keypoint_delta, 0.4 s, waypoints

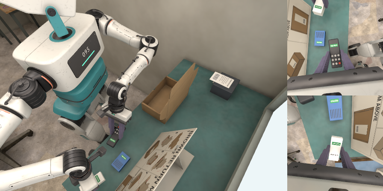R -267 754 106, -11 99 -8, 59 0 -81, 39. L -185 749 318, -17 94 -29, -87 0 49, 41. Base. Camera 826, -6 81 59, 100 7 0

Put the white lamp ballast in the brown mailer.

R500500500506500492494500508 L538458547521500478513500508
